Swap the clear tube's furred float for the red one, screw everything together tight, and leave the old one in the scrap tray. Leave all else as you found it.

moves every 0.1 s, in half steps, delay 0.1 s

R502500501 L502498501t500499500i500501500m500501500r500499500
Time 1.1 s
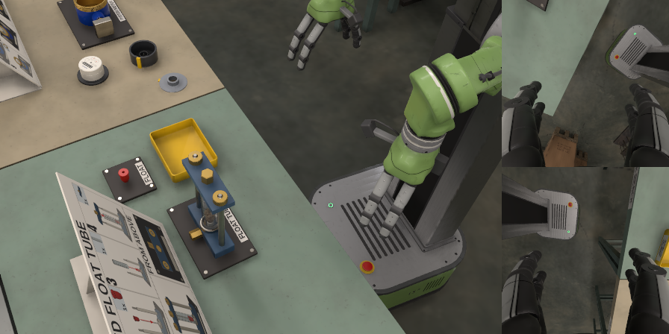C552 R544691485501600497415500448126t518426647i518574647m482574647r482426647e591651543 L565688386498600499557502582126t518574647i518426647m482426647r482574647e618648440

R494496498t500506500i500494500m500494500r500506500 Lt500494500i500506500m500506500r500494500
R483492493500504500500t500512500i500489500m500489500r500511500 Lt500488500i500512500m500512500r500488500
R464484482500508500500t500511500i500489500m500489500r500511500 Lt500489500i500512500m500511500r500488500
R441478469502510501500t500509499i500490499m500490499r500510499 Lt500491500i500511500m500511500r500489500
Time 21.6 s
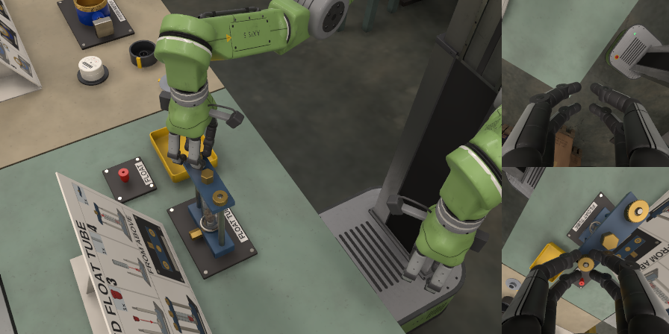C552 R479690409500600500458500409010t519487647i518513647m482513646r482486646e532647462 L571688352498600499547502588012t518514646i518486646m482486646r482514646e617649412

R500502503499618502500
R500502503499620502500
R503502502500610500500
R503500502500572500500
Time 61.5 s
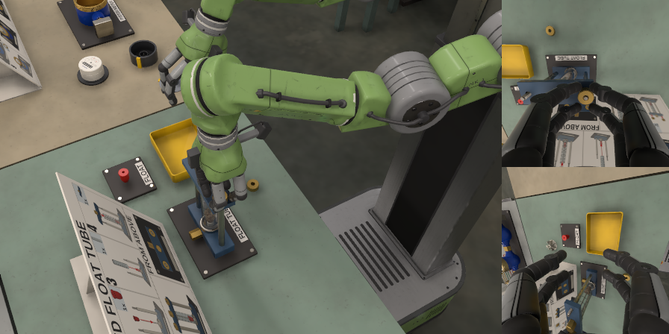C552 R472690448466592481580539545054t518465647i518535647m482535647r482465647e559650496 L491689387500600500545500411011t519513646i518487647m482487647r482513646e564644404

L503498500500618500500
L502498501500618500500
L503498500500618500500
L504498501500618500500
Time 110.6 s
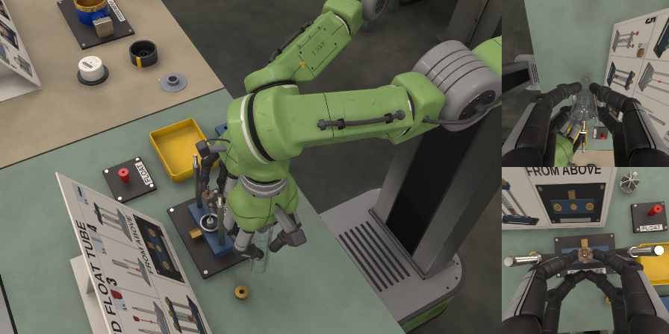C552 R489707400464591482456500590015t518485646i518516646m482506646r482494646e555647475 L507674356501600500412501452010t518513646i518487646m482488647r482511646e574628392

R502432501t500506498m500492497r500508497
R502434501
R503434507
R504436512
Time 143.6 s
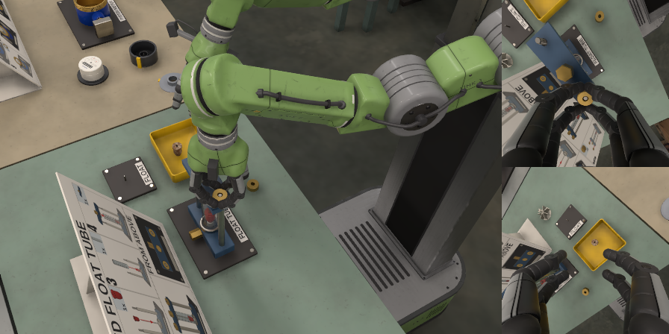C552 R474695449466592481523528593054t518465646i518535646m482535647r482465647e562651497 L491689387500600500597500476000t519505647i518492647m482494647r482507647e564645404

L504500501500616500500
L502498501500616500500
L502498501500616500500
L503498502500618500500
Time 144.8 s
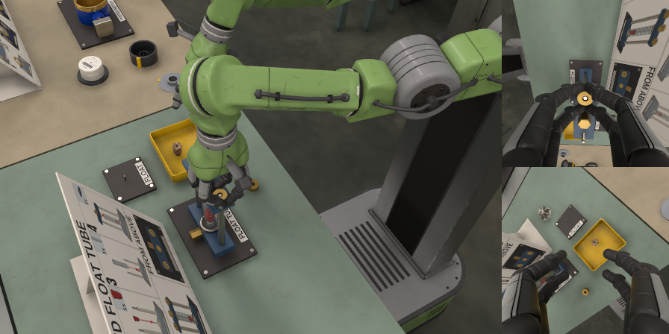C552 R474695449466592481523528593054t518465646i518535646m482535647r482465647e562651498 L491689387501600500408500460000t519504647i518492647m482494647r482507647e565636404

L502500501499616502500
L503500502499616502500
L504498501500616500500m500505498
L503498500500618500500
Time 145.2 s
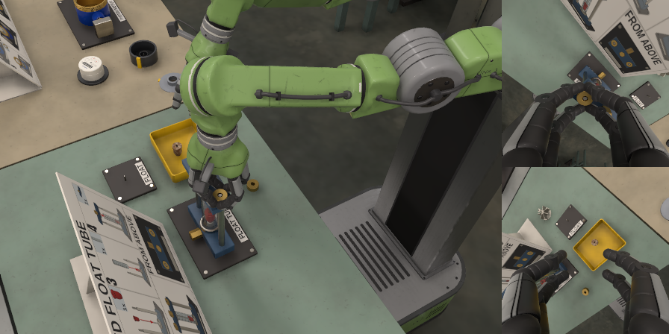C552 R474695449466592481523528593054t518465646i518535646m482535647r482465647e562651497 L491690387500600500408500540000t519504647i518492647m482494647r482507647e566633405

L502498501500618500500
L502498501500618500500
L502498501502616501500
L503498500502610501500
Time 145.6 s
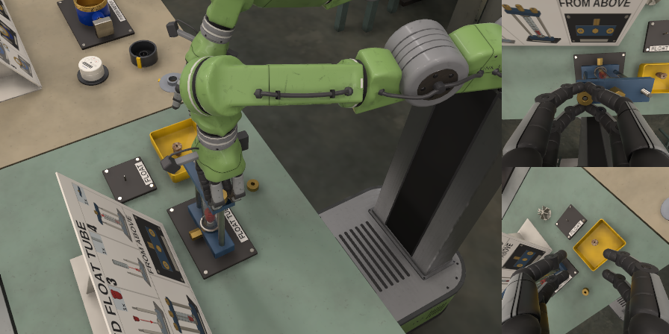C552 R474695449466592481523528593054t518465646i518535646m482535647r482465647e562651498 L491690387500600499468501595000t519504647i518492647m482494647r482507647e566629405

L503498500500572500500
hold
L502498501500504500500
hold
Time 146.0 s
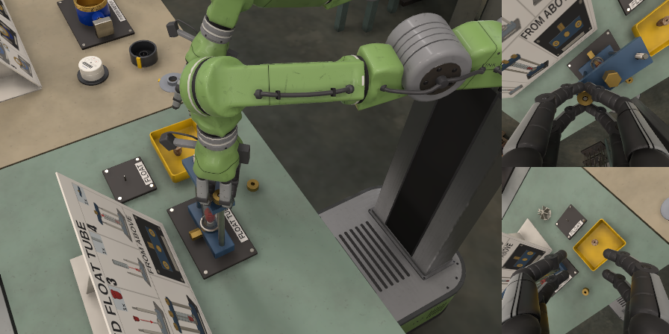C552 R474695449466592481523528593054t518465646i518535646m482535647r482465647e562651497 L491690387500600500519500598000t519504647i518492647m482494647r482507647e566627405

hold
L502500501500492500500t500501500i500502499m500502499r500498499
L502500501500478500500t500505499i500498499m500496499r500503499
L502498501500442500500t500508500i500495500m500493500r500506500
L502498501500406500500t500507500m500493500r500506500
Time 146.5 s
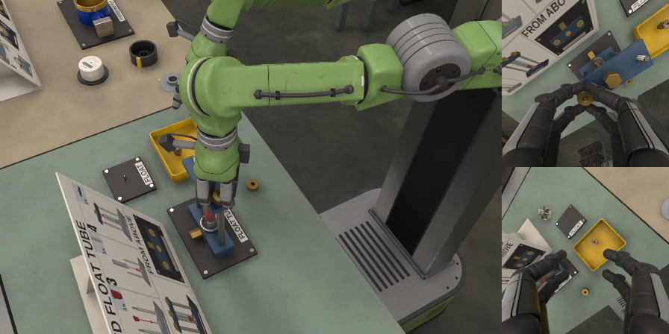C552 R474695449466592481523528593054t518465646i518535646m482535647r482465647e562651497 L491690387500600500513500599000t519506647i518491646m482493647r482507647e566627405

L503498500500386500500t500505500m500494500
L504500501500382500500m500497500
L504500501500382500500m500499500
L503498500498382499500
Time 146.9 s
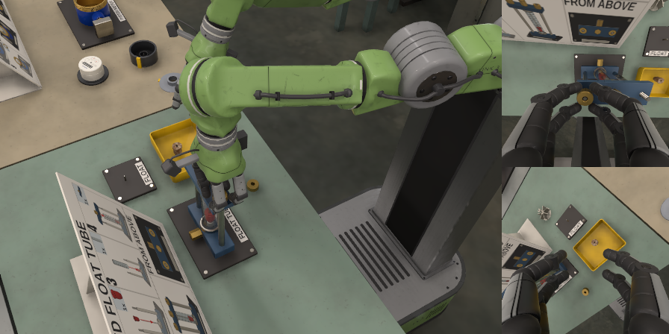C552 R474695449466592481523528593054t518465646i518535646m482535647r482465647e562651497 L491690387500600500443500582011t519514646i518487647m482486646r482513647e566631404

L503498500498382499500
L502498501500382500500
L503500502500382500500
L503498500500382500500
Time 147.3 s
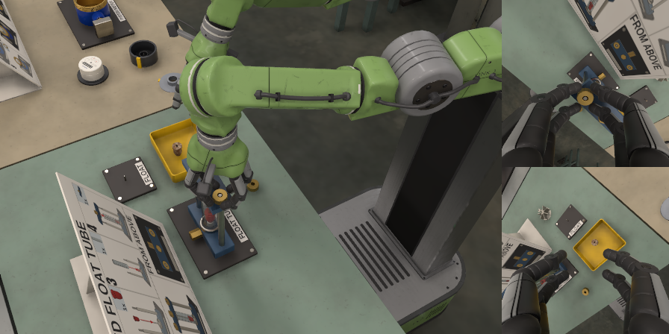C552 R474695449466592481523528593054t518465646i518535646m482535647r482465647e562651498 L491690387500600500401500513011t519514646i518487647m482486647r482513647e566635404

L503498500498382499500
L503498500500382500500
L503498502500382500500
L503500500500382500500
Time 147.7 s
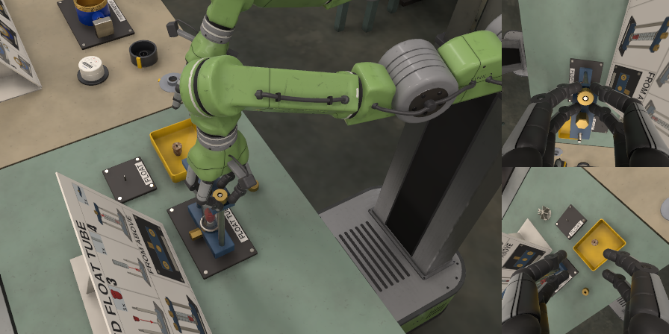C552 R474695449466592481523528593054t518465646i518535646m482535647r482465647e562651498 L491689387500600500418500443011t519514646i518487647m482486647r482513647e565639404

L502500501500382500500
L503498500500382500500
L502498501500382500500
L503498500500382500500
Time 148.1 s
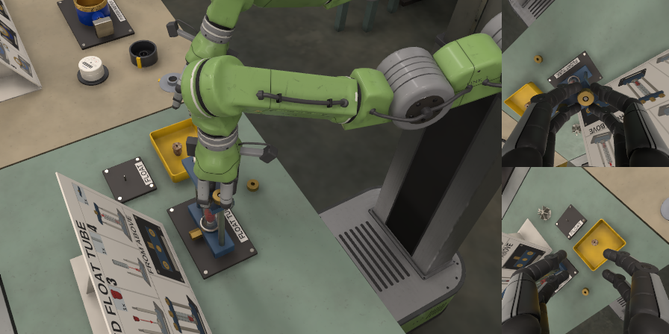C552 R474695449466592481523528593054t518465646i518535646m482535647r482465647e562651498 L491690387500600500486500401011t519514646i518487647m482486646r482513647e565642404

L503500502500382500500
L503498500500382500500
L504498501501382498500
L503498500500382500500
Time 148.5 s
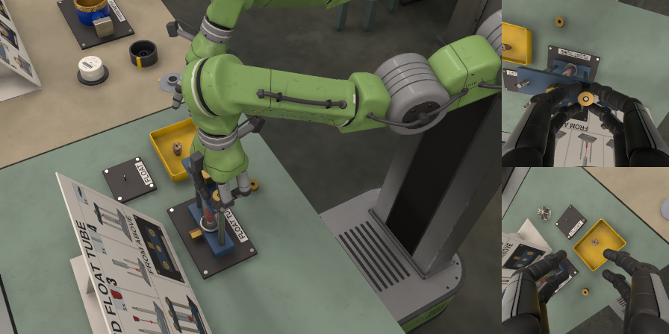C552 R474695449466592481523528593054t518465646i518535646m482535647r482465647e562651498 L491690387500600500572500431011t519514646i518487647m482486646r482513647e564645404

L502498501500382500500
L502500501500382500500
L503498500500382500500
L504498501500382500500
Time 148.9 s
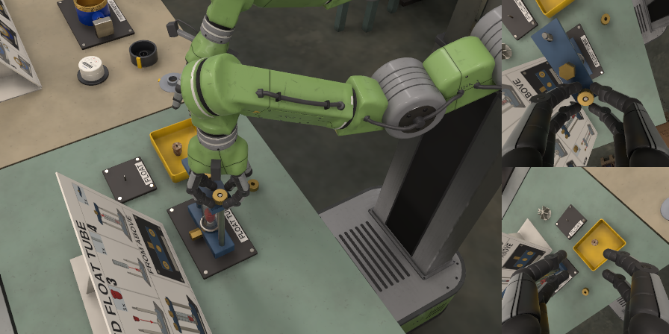C552 R474695449466592481523528593054t518465646i518535646m482535647r482465647e562651498 L491689387500600500600500507011t519514646i518487647m482486646r482513647e564647404

L503498500500382500500
L503500500500390500500
L503498500500428500500
hold
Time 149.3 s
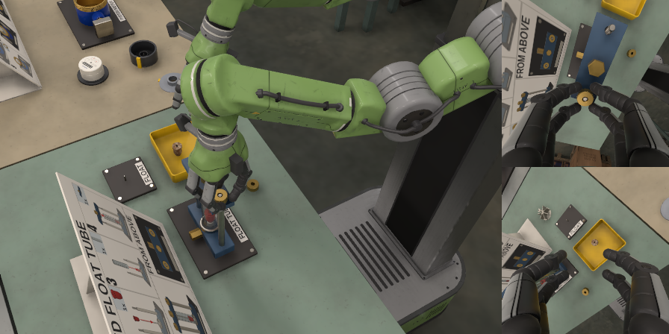C552 R474695449466592481523528593054t518465646i518535646m482535647r482465647e562651498 L491690387500600500563500578011t519514646i518487647m482486646r482513647e563649404

hold
hold
Lt500496500i500505500m500505500r500495500
hold
Lt500496501i500506500m500505500r500495500
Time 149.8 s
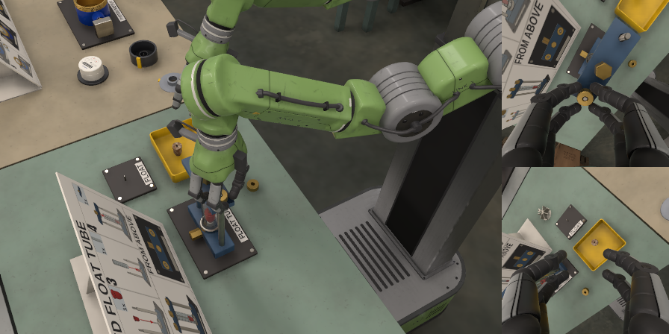C552 R474695449466592481523528593054t518465646i518535646m482535647r482465647e562651498 L491690387500600500553500585010t519513646i518487647m482487647r482513647e563649404

Lt500496501i500506500m500505500r500494500
Lt500495500m500505500
Lt500498499i500503499m500502499r500497499
L503498502500504500500t500494497i500510496m500509496r500491496
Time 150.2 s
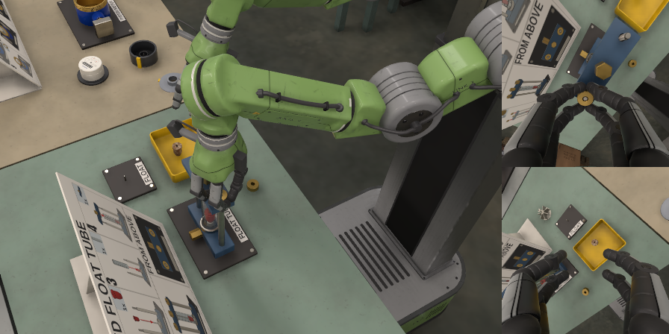C552 R474695449466592481523528593054t518465646i518535646m482535647r482465647e562651498 L491690387500600500553500585000t519508647i518493647m482492647r482507647e563649404

L503498502500510500500t500489494i500517491m500516492r500483491
L502498501500538500500t500487494i500519490m500518491r500481490
L502498501500578500500t500490496i500516492m500515493r500485493
L503496502499606502500
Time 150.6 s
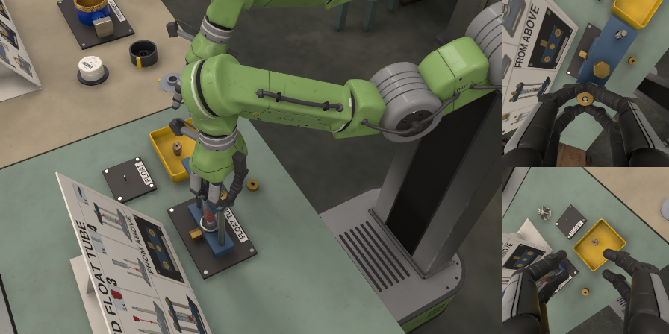C552 R474695449466592481523528593054t518465646i518535646m482535647r482465647e562651498 L491690387500600500562500578000t519506646i518495647m482494646r482505646e563649404

L503498502499616502500t499489495i500517491m500516492r500483492
L502498501500618500500t499488494i500519490m500518491r500481490
L502498501500618500500t500487493i500521489m500520490r500480489
L502496501500620500500
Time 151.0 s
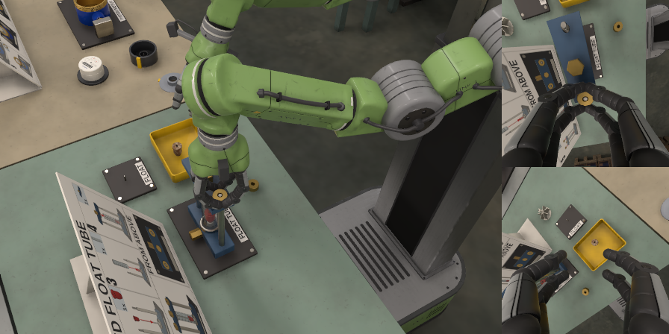C552 R474695449466592481523528593054t518465646i518535646m482535647r482465647e562651498 L491690387500600500597500523000t519505646i518495647m482494646r482505647e564648404

L503498502500618500500m500519490
L504498501500618500500
L503498500500620500500e501478498
L502498501500620500500
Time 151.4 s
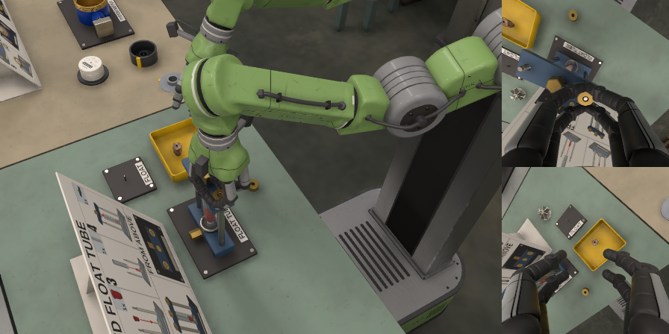C552 R474695449466592481523528593054t518465646i518535646m482535647r482465647e562651498 L491690387500600500576500435000t519505646i518495647m482495646r482505647e564646404

L503496502500618500500
L504498501500618500500
L503498500500618500500
L503498500500618500500
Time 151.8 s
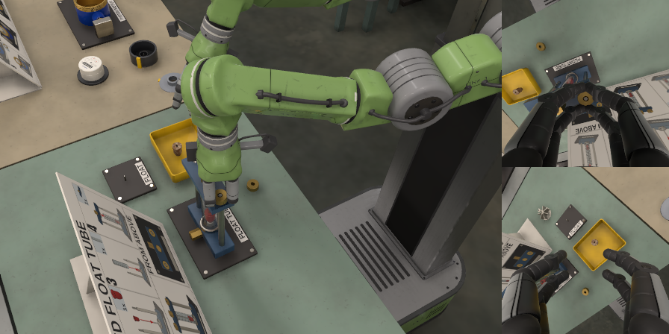C552 R474695449466592481523528593054t518465646i518535646m482535647r482465647e562651498 L491690387500600500501500400000t519505646i518495647m482495646r482505647e565642404

L502498501500618500500
L502498501500618500500
L503498500500618500500
L503498500502620501500
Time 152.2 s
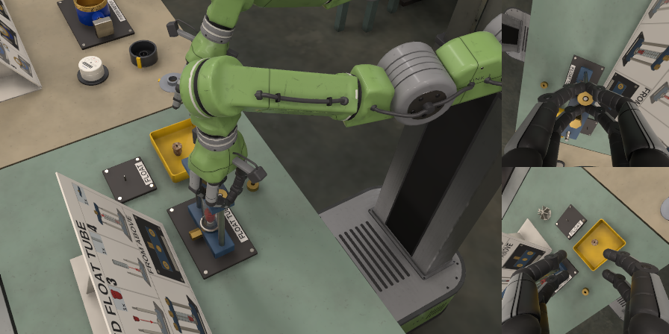C552 R474695449466592481523528593054t518465646i518535646m482535647r482465647e562651498 L491690387500600500427500432000t519505646i518495647m482495646r482505647e565639404

L502498501502620501500
L502498501499618502500
L502498501499618502500
L504498501500618500500
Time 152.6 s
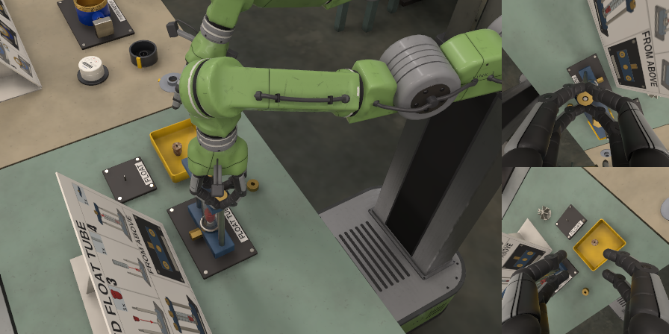C552 R474695449466592481523528593054t518465646i518535646m482535647r482465647e562651497 L491690387500600500400500509000t519505646i518495647m482495646r482505647e566636404

L502498501500618500500
L502498501500618500500
L502498501502618501500
L502498501502618501500
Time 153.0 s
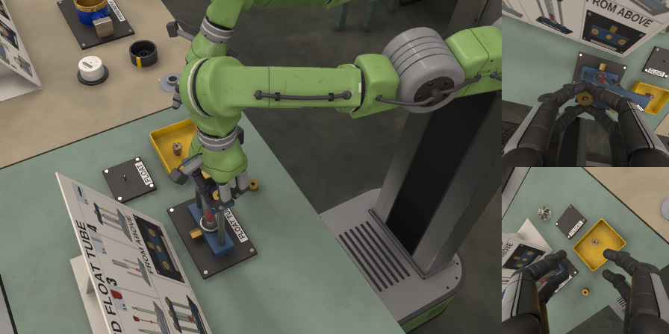C552 R474695449466592481523528593054t518465646i518535646m482535647r482465647e562651497 L491690387500600500440501580000t519505646i518495647m482495646r482505646e566633405

L502498501500618500500
L503498502500594500500
L502498501500550500500
hold
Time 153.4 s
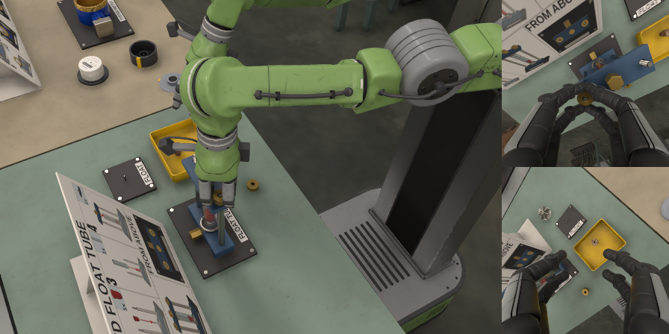C552 R474695449466592481523528593054t518465646i518535646m482535647r482465647e562651497 L491690387500600500513500599000t519505646i518495647m482495646r482505646e566629405

Lt499491496i500516492m500513493r500485493
Lt499490495i500518491m500515492r500483491
L502498501500496500500t499492496i500515492m500513493r500486493
L503498502500490500500t500498498i500506496m500505497r500494496
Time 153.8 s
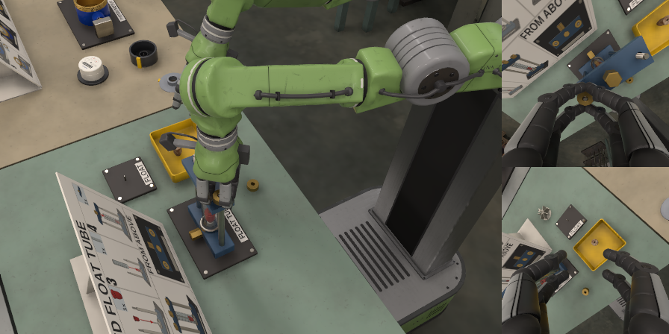C552 R474695449466592481523528593054t518465646i518535646m482535647r482465647e562651498 L491690387500600500519500598000t519505646i518495647m482494646r482505647e566629405

L503496502500462500500t500505500i500496499m500496500r500504499
L502496501500422500500t500508500i500492500m500493500r500508500
L503496500500394500500t500506501e497508498
L504496501500384500500i500493501m500495500r500506501
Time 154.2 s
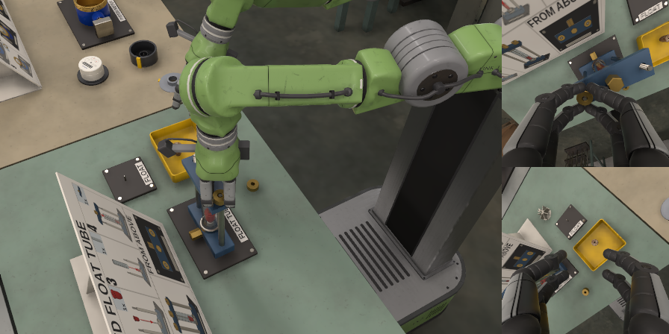C552 R474695449466592481523528593054t518465646i518535646m482535647r482465647e562651498 L491690387500600500492500600002t519510646i518492646m482491646r482508646e566630405

L504498501500382500500i500497500
L503500500500382500500i500499500m500499500r500501500
L503500500500382500500
L503498500498380499500i500501500
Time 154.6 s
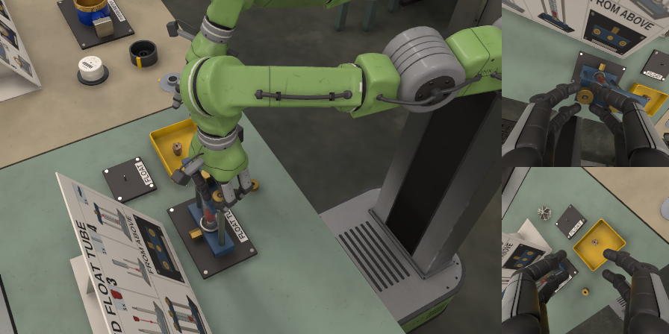C552 R474695449466592481523528593054t518465646i518535646m482535647r482465647e562651498 L491689387500600501421500562011t519513647i518486647m482486646r482514647e566633404

L503498500498382499500
L502498501500382500500
L503500502500382500500
L502500501500382500500
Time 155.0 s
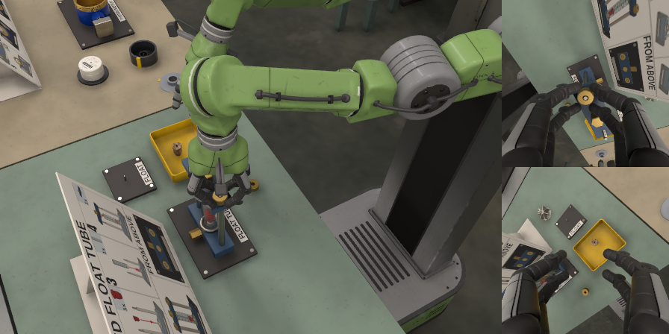C552 R474695449466592481523528593054t518465646i518535646m482535647r482465647e562651498 L491689387500600500400500493011t519513647i518487646m482486646r482514646e566637404

L503498500500382500500
L503498500500382500500
L503498500498382499500
L502500501498382499500
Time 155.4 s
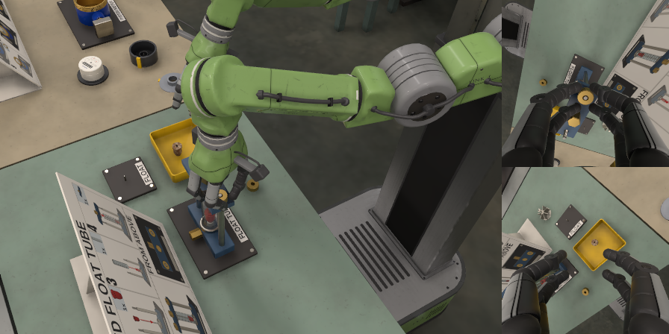C552 R474695449466592481523528593054t518465646i518535646m482535647r482465647e562651498 L491689387500600500447500415011t519513647i518487646m482486646r482514646e565641404

L502498501500382500500
L504500501500382500500
L503498500500382500500
L503498500500382500500
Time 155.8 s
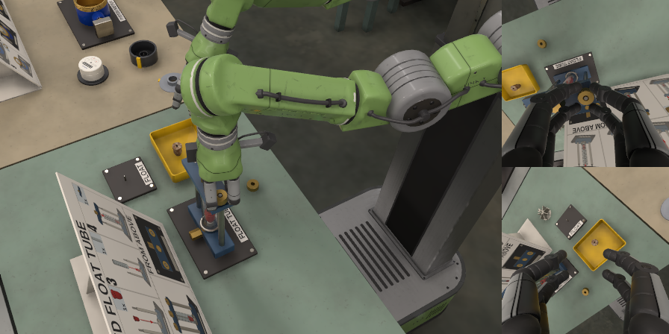C552 R474695449466592481523528593054t518465646i518535646m482535647r482465647e562651498 L491689387500600500528500404011t519513647i518487646m482486646r482514646e565644404

L503498500500382500500
L503498500500382500500
L503498502500382500500
L503498502500382500500
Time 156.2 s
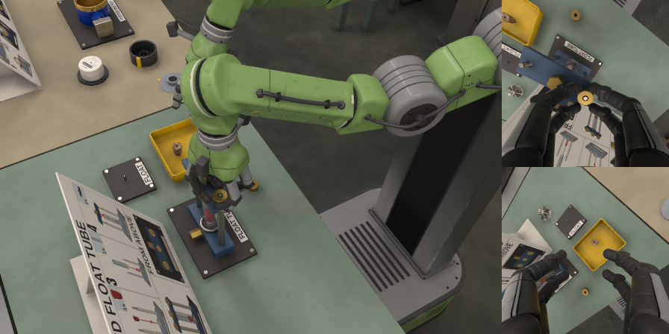C552 R474695449466592481523528593054t518465646i518535646m482535647r482465647e562651498 L491689387500600500590500456010t519513647i518487646m482486646r482514646e564646404

L502498501500382500500
L503498500500382500500
L503498500499382502500
L504502501499382502500
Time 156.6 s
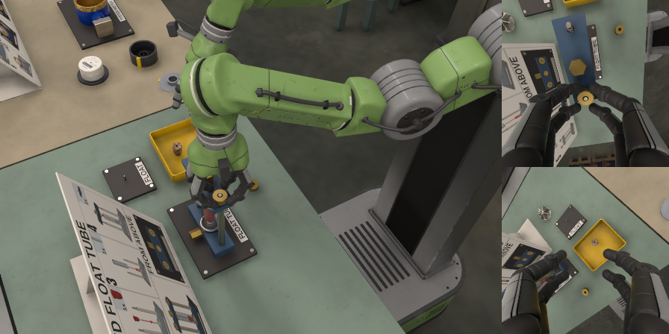C552 R474695449466592481523528593054t518465646i518535646m482535647r482465647e562651498 L491689387500600500593500538010t519513647i518487646m482486646r482514646e563648404

L503500500500408500500
L503500500500452500500
hold
hold
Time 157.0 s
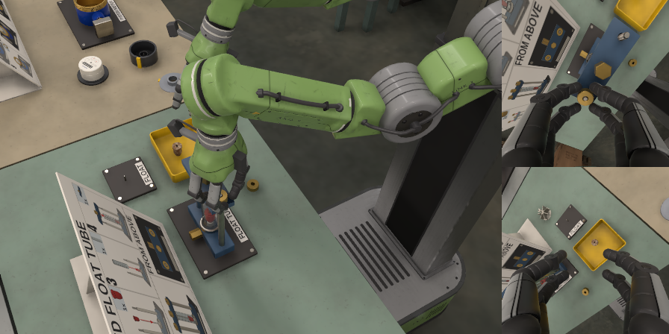C552 R474695449466592481523528593054t518465646i518535646m482535647r482465647e562651498 L491690387500600500553500585010t519513647i518487646m482486646r482514646e563649404

hold
Lt500495500i500505500m500504500r500495500
hold
Lt500495500i500505500m500504500
Lt500495500i500505500m500504500r500495500
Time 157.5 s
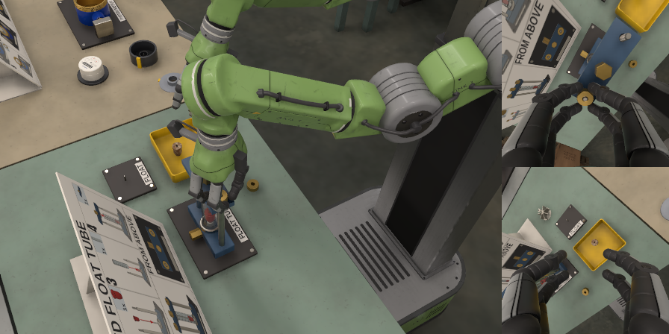C552 R474695449466592481523528593054t518465646i518535646m482535647r482465647e562651498 L491690387500600500553500585004t519510647i518490647m482489646r482511647e563650404

L504498501500504500500t500496500i500505500m500504500r500495500
L504498501500512500500m500505500r500495500
L503498502500538500500i500502499m500503500r500498499
L502498501500576500500t500493497i500510496m500508497r500491496
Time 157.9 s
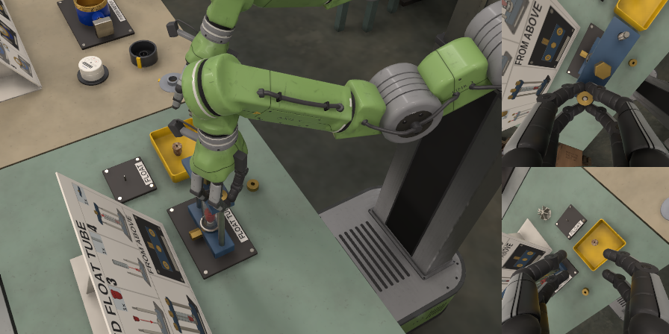C552 R474695449466592481523528593054t518465646i518535646m482535647r482465647e562651498 L491690387500600500556500583000t519506647i518492648m482492647r482507647e563650404

L503498500500606500500t500488494i500517491m500514492r500484492
L503498500500618500500t500485493i500522489m500518490r500480490
L502498501500618500500t500485492i500522488m500518490r500480489
L502498501500618500500e503482500
